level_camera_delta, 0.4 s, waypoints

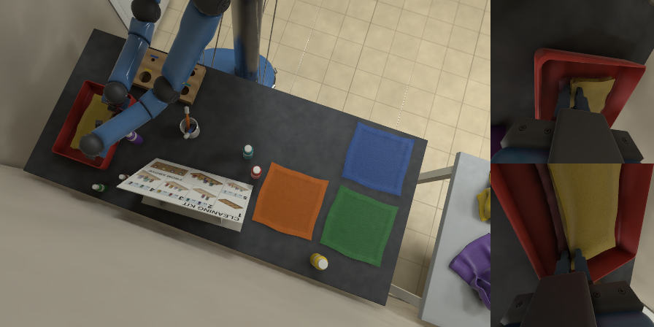R -545 1152 452, -40 91 14, -85 -42 30, 13. L -611 1151 264, -40 90 14, -85 -43 30, 13. Base. Camera 1188, 0 98 18, 100 0 0

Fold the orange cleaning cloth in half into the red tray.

R500498500500500500511 L501499500500500501512 B500500500
